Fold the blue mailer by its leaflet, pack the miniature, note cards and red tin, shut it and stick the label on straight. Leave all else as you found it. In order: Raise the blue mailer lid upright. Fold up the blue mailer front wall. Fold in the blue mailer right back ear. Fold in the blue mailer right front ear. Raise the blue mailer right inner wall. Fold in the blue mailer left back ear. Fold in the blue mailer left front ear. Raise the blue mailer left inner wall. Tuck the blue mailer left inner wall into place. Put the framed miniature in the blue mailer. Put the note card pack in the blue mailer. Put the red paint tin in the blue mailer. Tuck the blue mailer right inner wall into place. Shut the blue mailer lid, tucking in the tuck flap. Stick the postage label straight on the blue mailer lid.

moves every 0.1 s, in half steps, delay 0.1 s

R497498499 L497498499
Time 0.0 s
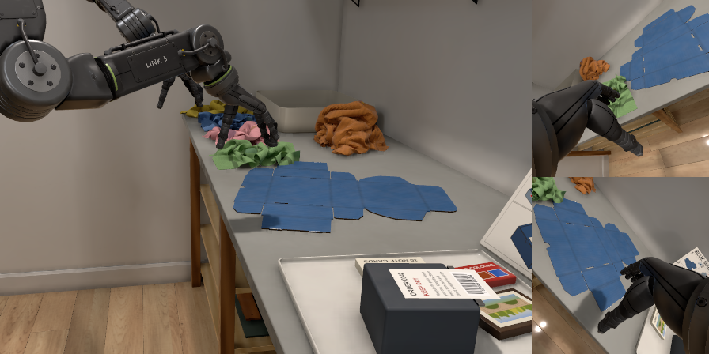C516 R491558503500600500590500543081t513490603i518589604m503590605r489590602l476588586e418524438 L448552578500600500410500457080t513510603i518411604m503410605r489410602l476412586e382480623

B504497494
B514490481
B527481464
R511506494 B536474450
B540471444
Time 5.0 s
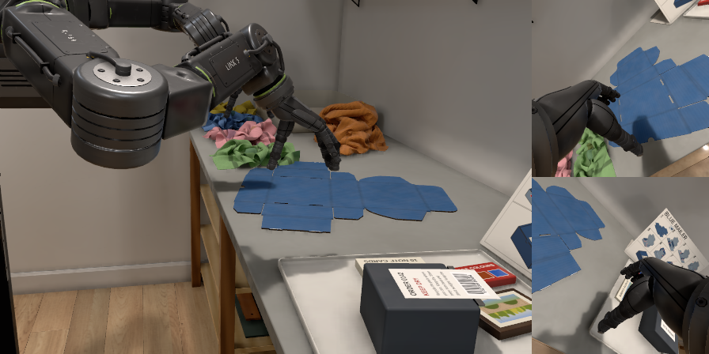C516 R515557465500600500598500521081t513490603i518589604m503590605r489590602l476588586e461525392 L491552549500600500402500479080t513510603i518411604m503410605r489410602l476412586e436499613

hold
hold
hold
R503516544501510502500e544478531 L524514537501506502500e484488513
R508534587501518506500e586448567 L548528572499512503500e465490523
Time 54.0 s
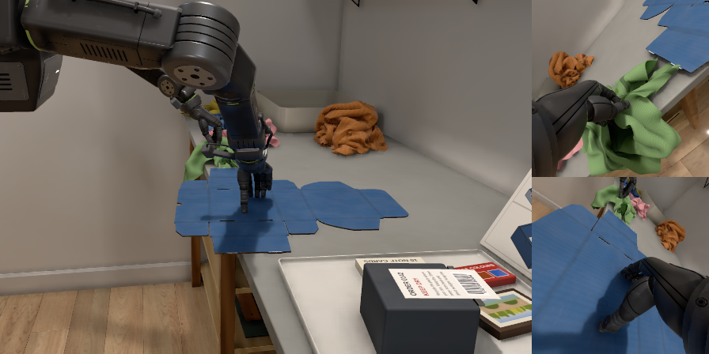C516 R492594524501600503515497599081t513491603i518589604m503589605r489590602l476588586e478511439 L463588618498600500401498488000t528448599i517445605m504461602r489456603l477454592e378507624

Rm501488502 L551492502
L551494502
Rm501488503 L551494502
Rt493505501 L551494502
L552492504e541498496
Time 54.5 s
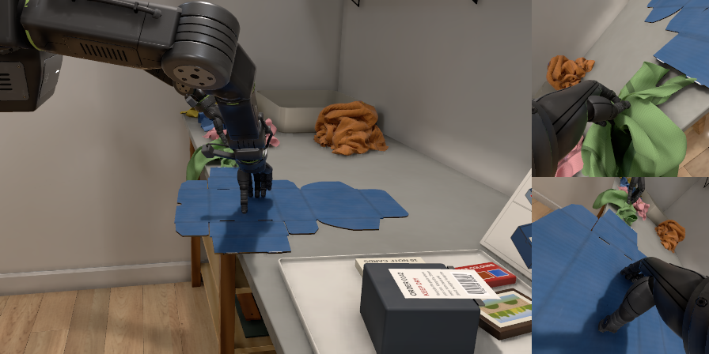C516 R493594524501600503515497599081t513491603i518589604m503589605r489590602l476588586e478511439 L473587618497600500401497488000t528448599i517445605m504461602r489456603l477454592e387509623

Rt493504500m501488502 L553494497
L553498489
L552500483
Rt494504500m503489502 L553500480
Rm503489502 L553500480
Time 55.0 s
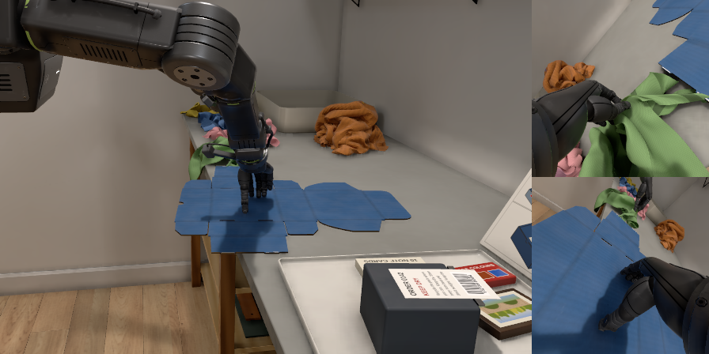C516 R493594524501600503516497599081t513492603i518589604m502589606r489590602l476588586e478511439 L484586616497600500401497488000t528449599i517446605m504461602r489456603l477454592e397510622

L552502479
Rt495503500m504489502 L545502478
L539504475
L532504471
Rm504490501 L530504470
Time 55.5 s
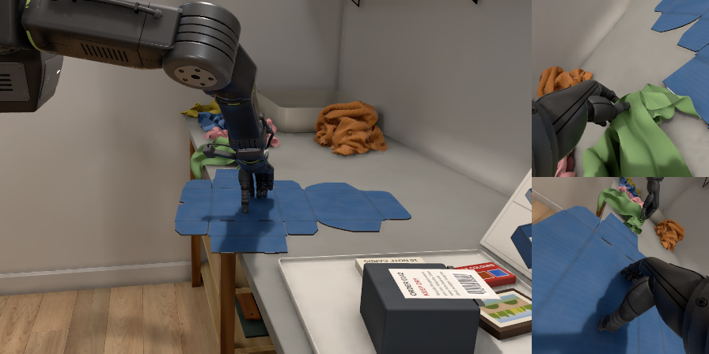C516 R493594524501600503516497599081t514492603i518589604m503589606r489590602l476588586e478511439 L494587611498600500401498488000t527449600i517446605m504462601r489456603l477454592e406512619

L529504473
L527506474
Rm504491502 L519504481
hold
hold
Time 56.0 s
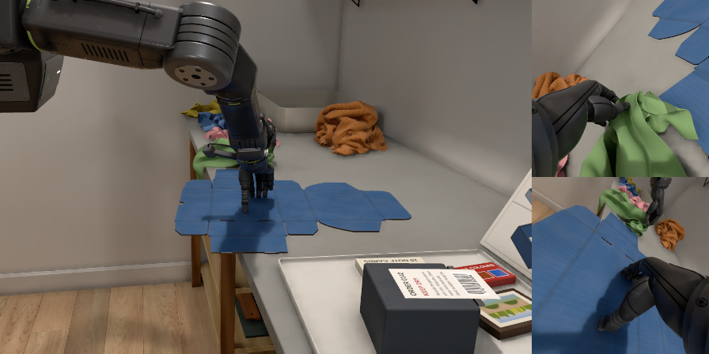C516 R493594524501600503516497599081t514492603i518589604m503589605r489590602l476588586e478511439 L499588606498600500401498488000t527449600i517446605m504462601r489456603l477454592e410513617

hold
Rm503491502
Rm503492502
hold
hold
L504500498
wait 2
Rm503493502
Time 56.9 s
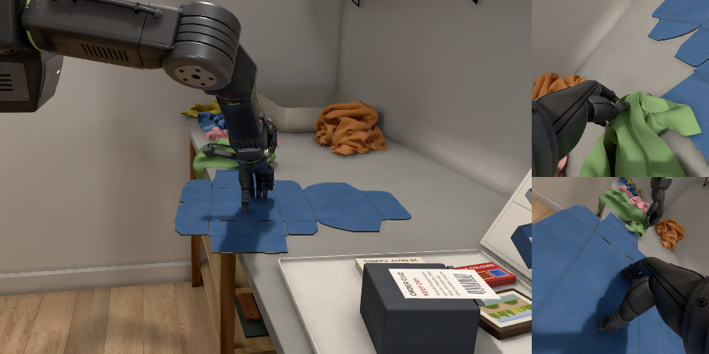C516 R493594524501600503516497599081t514492603i518589604m503589605r489590602l476588586e478511439 L500588606498600500401498488000t527449600i517446605m504462601r489456603l477454592e411513617

hold
hold
hold
hold
hold
hold
hold
Rm503494502
hold
hold
hold
L501502497
hold
hold
hold
hold
Rm503495502
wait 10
Rm503496502
hold
hold
hold
hold
hold
hold
Rm503496501
hold
R496526493 L506498503500498500500
R496522493 L521496514500490500500
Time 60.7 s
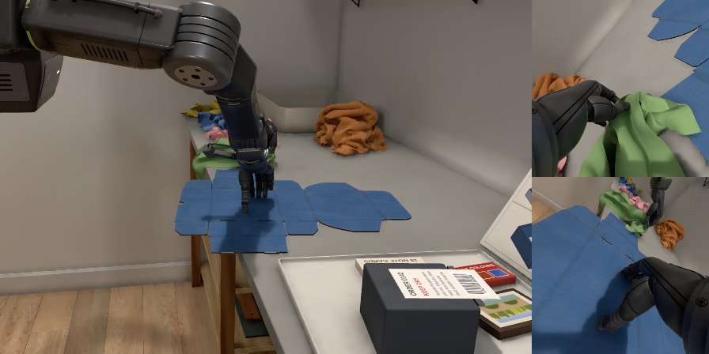C516 R493594524501600503516497599081t514492603i518589604m503589605r489590602l476588586e478511439 L500588606498600500401498487000t527449600i517446605m504462601r489456603l477454592e411513617

R496518493 L533494523500484500500
R494514494 L540492528500478500500
R496510488500494500500 L542492532502478499500
R498510479500490500500m503496501 L542492532502478499500e542500477
R500510466501484502500t493502500m502496501 L541492530502478499500
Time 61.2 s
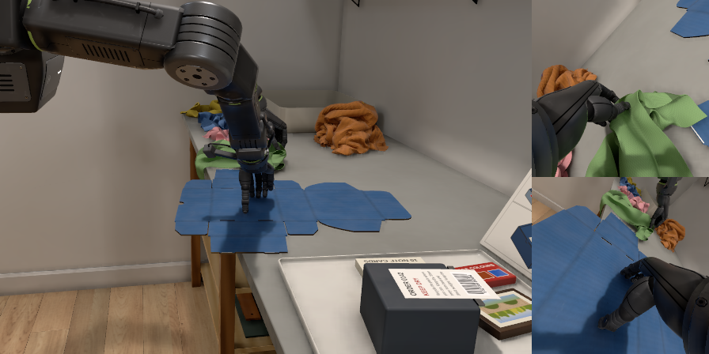C516 R493594523501600502514498599081t514495603i518589604m505590605r489590602l476588586e478510438 L508587613498600500404498473000t527449600i517446605m504462601r489456603l477454592e417514613

R503510460503482501500 L542494527502478499500
R506510456503480501500 L541498526502476499500
R506512456502480499500 L541502526502476499500
R506512460502484499500t496498499 L541502526502478499500
R504512473502490499500m499498500 L540502528502478499500
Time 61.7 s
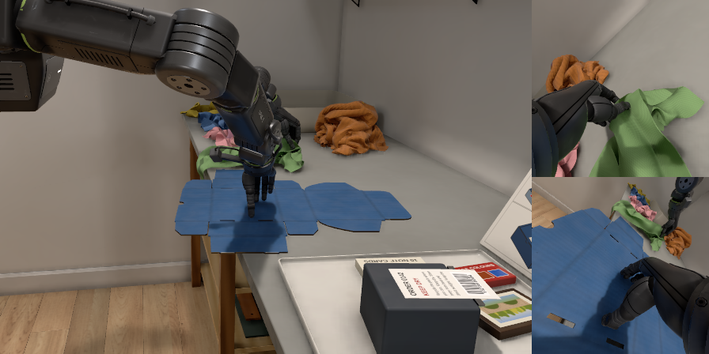C516 R495594515501600502501498600078t511498604i518589604m506588606r489590602l476588586e477513430 L518587619498600499410498456000t527449600i517446605m504462601r489456603l477454592e427516606

Rt498496499m499499500 L540502528502478499500
Rt498495500m498499500 L542502527502478499500
Rt498494500m498500500 L536502521502480499500
Rt499494500m498500500 L522502511
R498512492503498501500m499502500
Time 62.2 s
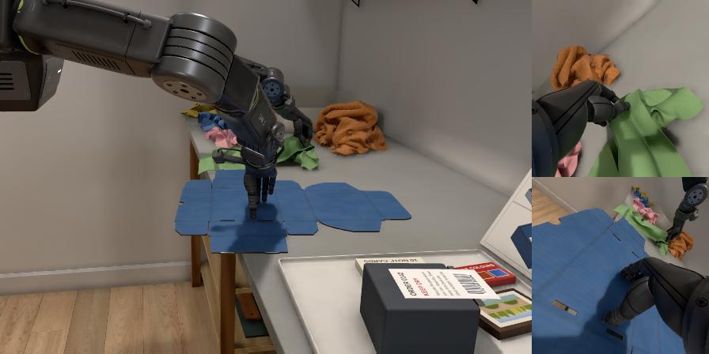C516 R495594514501600502499498600075t513501604i518589604m504587606r489590602l476588586e476514429 L526587625498600499418498443000t527449599i517446605m504462601r489456603l477454592e438520594

hold
Rt499493499
Rm500501499
hold
Rt500493499
L497496495
hold
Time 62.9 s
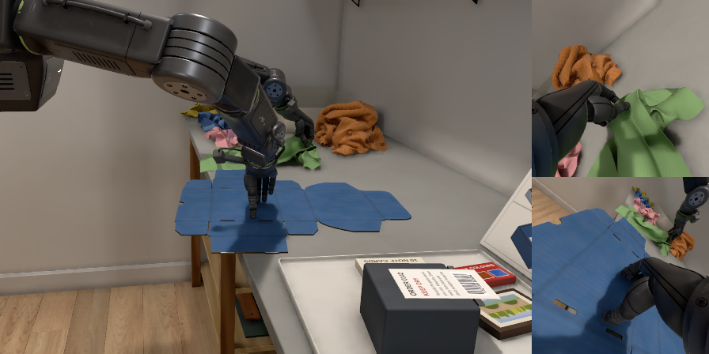C516 R495594514501600501498499600076t513501604i518589604m503590605r489590602l476588586e476514429 L526588625498600499418498443000t527449599i517446605m504462601r489456603l477454592e438520594

Rt500493499
hold
Rt501493499
hold
hold
hold
Rt501493499
R496512493
Rt502493499
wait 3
Rt502493500
hold
Rt503493500
hold
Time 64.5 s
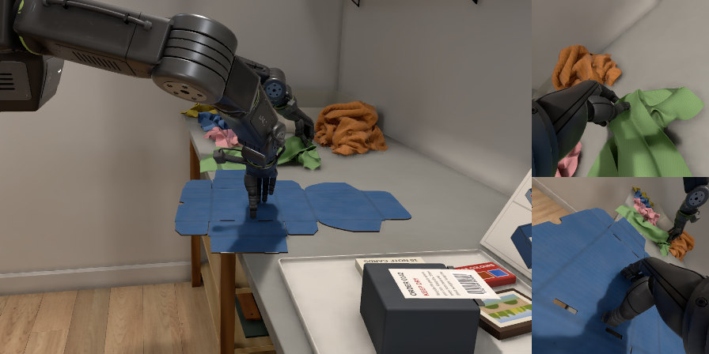C516 R495594514501600501498499600076t514501604i518589604m503590605r489590602l476588586e476514429 L526587625498600499418498443000t527449599i517446605m504462601r489456603l477454592e438520594

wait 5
R496506493t503492499 L483500498500496500500
R496498493 L466504500500494500500
R495488496t503494499 L454508504500492500500
R495476498 L452508503500492500500
R497454499t498497500e502472492 L461508503
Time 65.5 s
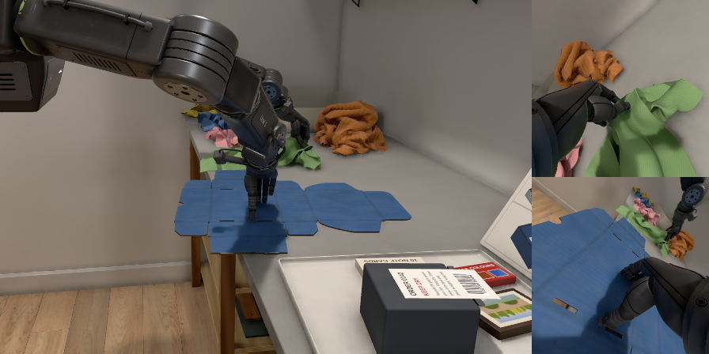C516 R495593514500600502498498600081t517495603i518589604m503590605r489590602l476588586e476513428 L521589626499600500420499440000t527449599i517446605m504462601r489456603l477454592e431518602

R498440496500504500500t497496500e503456489 L470510500e485492515
R501450486499524503500t496497500e504438491 L479512500e494498506
R503472471497546504500t498498500e501440488 L485510497
R505488463496562505500t499499500e496466475 L489506497e500504500
R506492460496566505500e488502461 Le499504498
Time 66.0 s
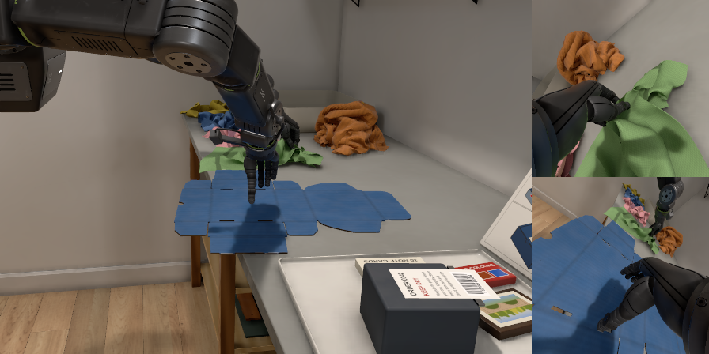C516 R496584511500600501516499599081t513490603i518589604m503590605r489590602l476588586e476502425 L516591626499600499421498438000t527449599i517446605m504462601r489456603l477454592e428517605

R508492459496570505500e485530456
R510492460496570502500e484534458
R510492460496570502500
R509492461496568502500
R508492459496568505500
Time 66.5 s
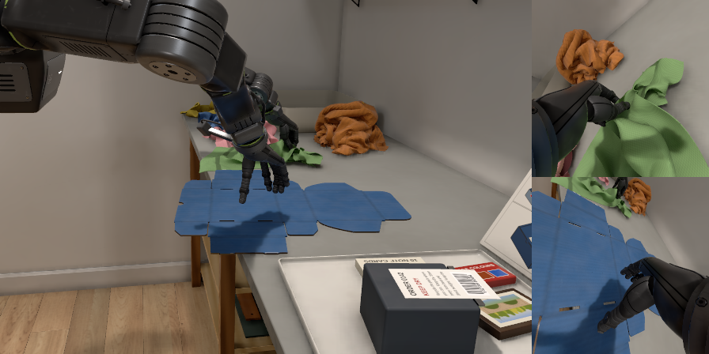C516 R498583502496600499564503577081t513490603i518589604m503590605r490590602l476588586e473508415 L515591626498600499421498439000t527449599i517446605m504462601r489456603l477454592e428517605

R508494459496568505500
R508494459495570503500
R506496460495568503500e502506508
R507494462495568503500e507492512
R509498457496564505500e506490511
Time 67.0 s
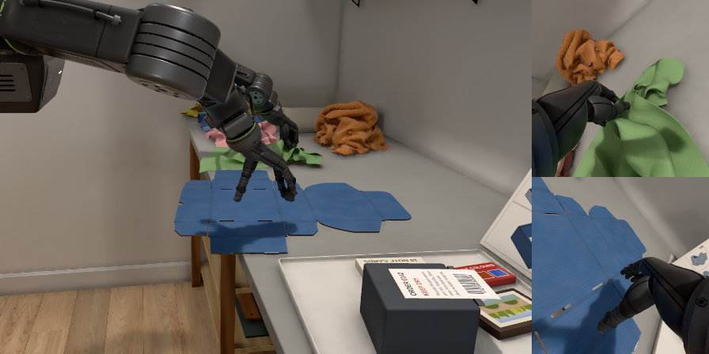C516 R500581493493600499594507534081t513490603i518589604m503590605r490590602l476588586e472511414 L515591626498600499421498439000t527449599i517446605m504462601r489456603l477454592e428517605

R514520442495546503500
R517542430496526502500
R514544438498510501500
R508530459
hold
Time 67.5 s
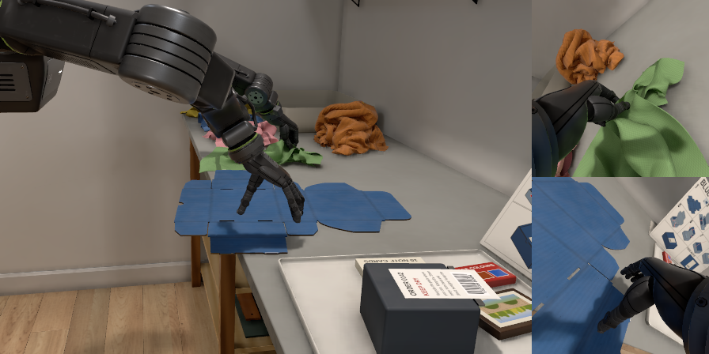C516 R503587481491600499599509507081t513490603i518589604m503590605r490590602l476588586e470513409 L515591626498600499421498439000t527449599i517446605m504462601r489456603l477454592e428517605

R500504496
hold
hold
hold
hold
hold
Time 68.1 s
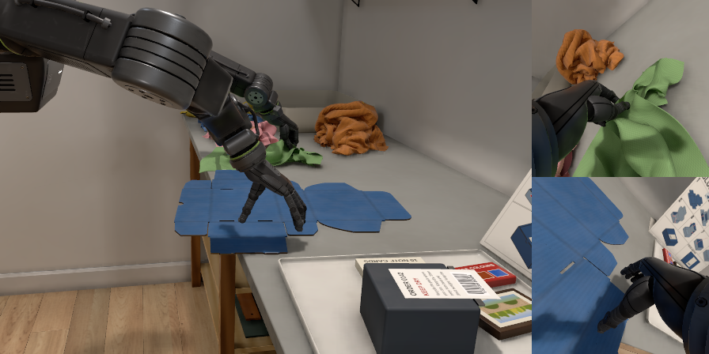C516 R503588480491600499599509507081t513490603i518589604m503590605r490590602l476588586e469513409 L515591626498600499421498439000t527449599i517446605m504462601r489456603l477454592e428517605

L496498500
L496498502
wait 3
Lm500499500
Lt490496498i500509497m499492503r500493501l499493501
Lt486523505i500494500m499482504r500484501l498484502
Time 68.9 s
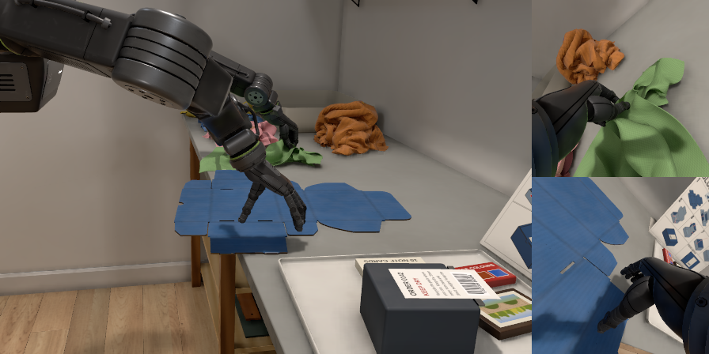C516 R503588480491600499599509507081t513490603i518589604m503590605r490590602l476588586e469513409 L515591627498600499421498439000t527449599i517446605m504461601r489455603l477454592e428517605

Lt486540506i501484500m499473504r500475500l500478500
Lt486541505i502481500r501482499l500482499
Lt492537498i501486499m500487500l501489498
Lt495526496i500495500m500491500r500494499l501493499
Lt496518495m500495499
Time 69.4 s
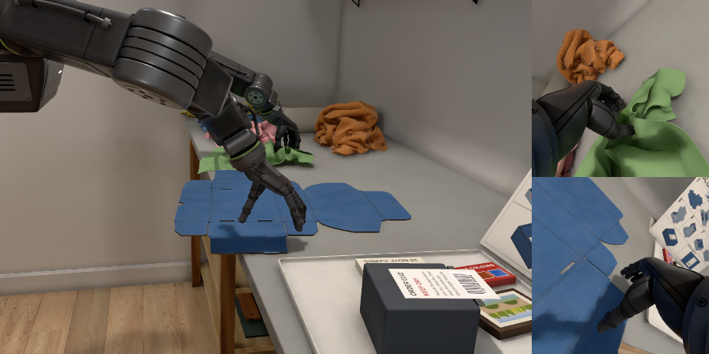C516 R503588480491600499599509507081t513490603i518589604m503590605r490590602l476588586e469513409 L515591627498600499421498439050t512493604i518428605m503433606r490431603l476429592e428517605

Lt499508498
Lt502493501r500499500
Lt503489503
Lt503489502
Lt501494501
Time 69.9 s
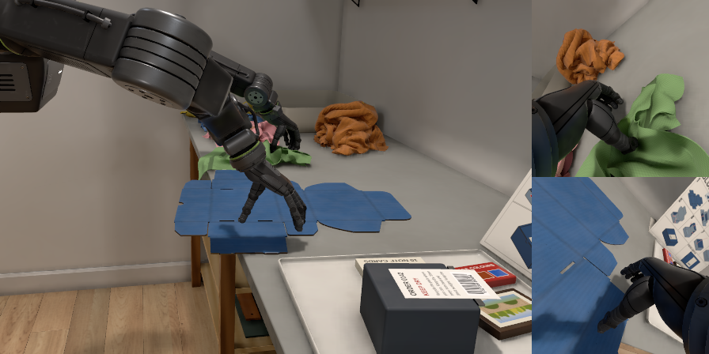C516 R503588480491600499599509507081t513490603i518589604m503590605r490590602l476588586e469513409 L515591627498600499421498439056t512497604i518428605m503429605r489428602l477426592e428517605

Lt501497501
hold
hold
L496488497500502500500t500501500i500498500m500497500r500498500l500498500
L498478496500506500500t500508500i500493500m500492500r500493500l500493498
L498470496500508500500t500514500i500487500m500487501r500489500l500491496
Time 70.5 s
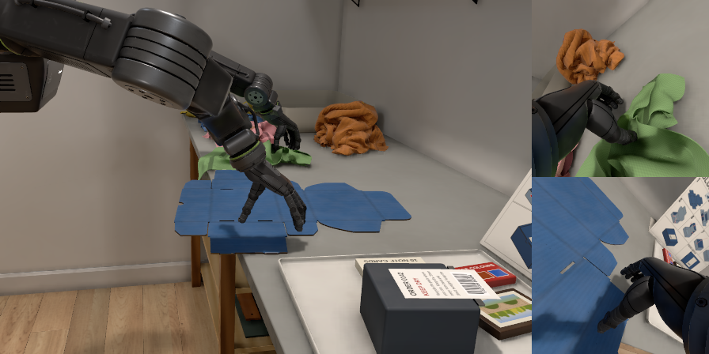C516 R504588480491600499599509507081t513490603i518589604m503590605r490590602l476588586e469513409 L515590626498600499421498439053t513494605i518427605m503427605r489427602l477425592e427516606

L497466495500510500500i500491500m501488500r500490500l500493497
L494458489500512500500i500494499r500493500l500494497
L492450486500514500500i500498500l499495497
L491444482500518500500
L489444483500518500500
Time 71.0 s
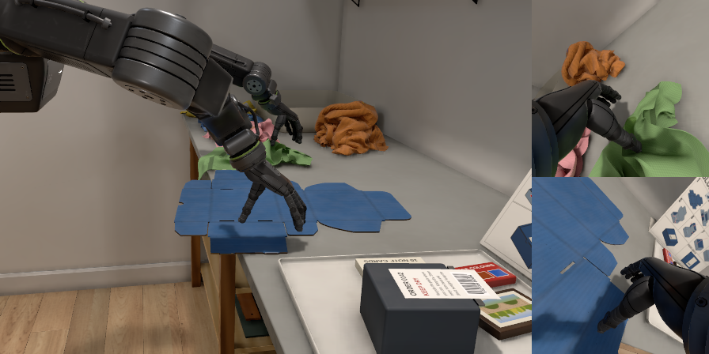C516 R503588480491600499599509507081t513490603i518589604m503590605r490590602l476588586e469513409 L515582625498600500416498446080t513507604i518414605m504414605r489415602l477418589e423512610

L491442482500520500500
L491446482500518500500e484470513
L493462488e492478507
hold
L498494496498502501500
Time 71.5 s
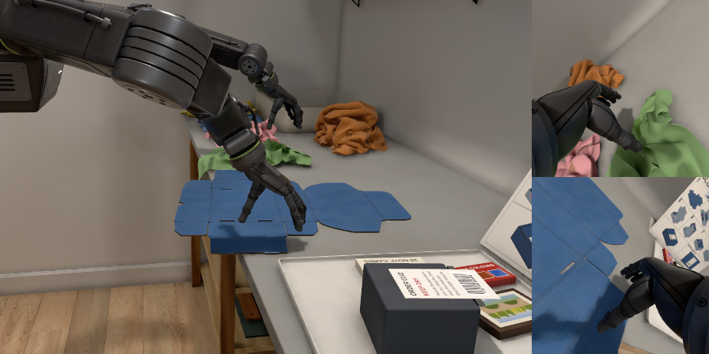C516 R503588480491600499599509507081t513490603i518589604m503590605r490590602l476588586e469513409 L513571622499600500410499457080t513507604i518414605m504414605r489414602l477418589e419507613

hold
hold
hold
L450494484500506500500t500497500i500501500m500503500r500502500l500503502
L403490468500510500500t500491500i500506500m500509500r500507500l500509503
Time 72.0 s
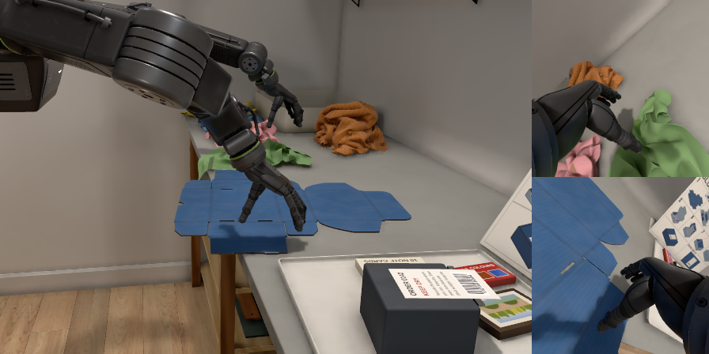C516 R503588480491600499599509507081t513490603i518589604m503590605r490590602l476588586e469513409 L513571621498600500409498458080t513507604i518415605m504414605r489414602l477418589e418506614

L368486457500514500500t500488500i500510500m500513500r500511500l500511503
L360486455500516500500t500489500i500510500m500513501r500511500l500509501
L361492457498516501500t500490500i500510500m500510501r500511500
L360496460499516503500t500495500i500504500m500505500r500504500
L359500462499514503500t500496500i500503500m500503500r500504500
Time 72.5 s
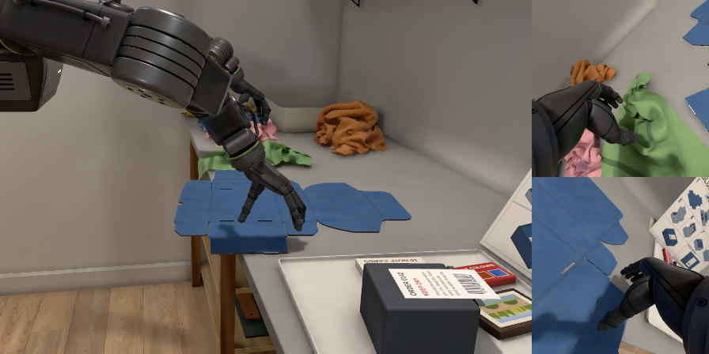C516 R503588480491600499599509507081t513490603i518589604m503590605r490590602l476588586e469513409 L485569613499600501405500468050t513492605i518428606m504430606r489429602l477430591e389505624

L360502464499512503500t500501500i500499500
L366504466498510501500t500493500i500503500m500502500
L378504468496510502500t500499500i500501500m499500500
L412502477t500497500m500501500
L447502486499504503500t500502500i500502500m500500499
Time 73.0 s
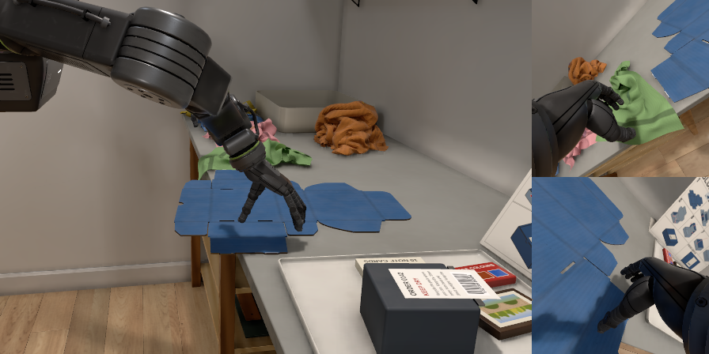C516 R503588480491600499599509507081t513490603i518589604m503590605r490590602l476588586e469513409 L456569606499600501403499476043t513487605i518431606m503433606r489431602l477430591e363503622

Le481502494
Lm500499500
L496498497
hold
hold
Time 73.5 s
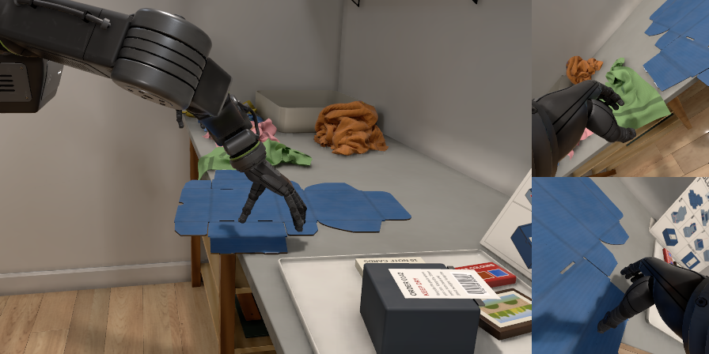C516 R504588480491600499599509507081t513490603i518589604m503590605r490590602l476588586e469513409 L452570605498600501403498477044t513489605i518432606m504432605r489431602l477430591e361503622

L517530489
L537562480
L549586473
R500500500 L549586473e596520510
L534570479
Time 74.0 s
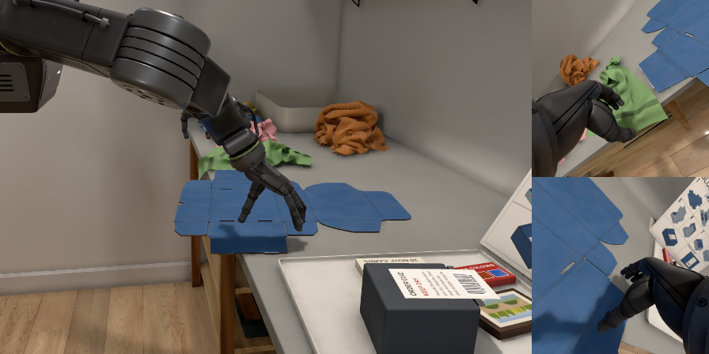C516 R504588480491600499599509507081t513490603i518589604m503590605r490590602l476588586e470513409 L458580602498600500403498477044t513489605i518432606m504432605r489431602l477430591e374506624

L517550489
L503538496
L500532500
L500526500
L502520499
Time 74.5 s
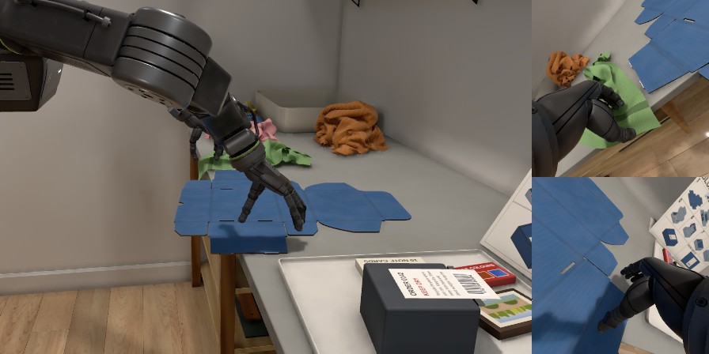C516 R503588480491600499599509507081t513490603i518589604m503590605r490590602l476588586e469513409 L462591600498600500403498477044t513489605i518432606m504432605r489431602l477430591e382509624

L499516498
L502514499
L508508502
L517504507
L524504510i500499500
